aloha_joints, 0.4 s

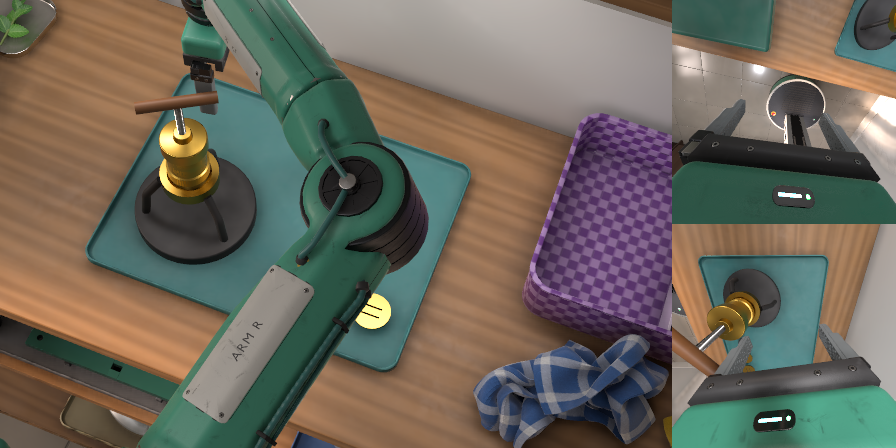R joints 105 19 -106 70 -73 84 -49, 710 -100 977, 0 0 -100, 99 12 0, 100. L joints 114 52 -84 126 -63 100 -102, 409 201 1099, -1 -1 -100, 0 -100 1, 110. Torso joints 565. Camera -34 -479 2095, 46 14 -88, 32 -95 2
[1.989, 0.904, -1.470, 2.204, -1.099, 1.744, -1.784, 1.00, 1.827, 0.333, -1.852, 1.218, -1.275, 1.469, -0.857, 0.91, 0.565]

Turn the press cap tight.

[1.987, 0.906, -1.471, 2.204, -1.100, 1.744, -1.786, 1.00, 1.864, 0.401, -1.846, 1.484, -1.290, 1.441, -0.903, 0.91, 0.566]
